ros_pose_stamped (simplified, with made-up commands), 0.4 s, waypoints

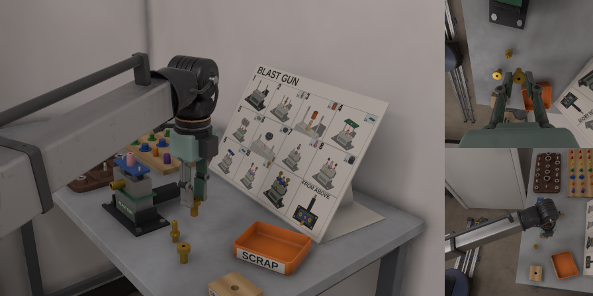R 909 343 101, 0 0 -100, 98 22 0, 25. Camera 447 -315 522, 58 72 -37, 78 -63 1
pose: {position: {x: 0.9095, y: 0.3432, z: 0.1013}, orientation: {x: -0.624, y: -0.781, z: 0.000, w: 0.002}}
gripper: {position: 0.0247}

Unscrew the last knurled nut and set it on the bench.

pose: {position: {x: 0.9150, y: 0.3189, z: 0.0454}, orientation: {x: -0.768, y: -0.641, z: -0.001, w: -0.001}}
gripper: {position: 0.0000}
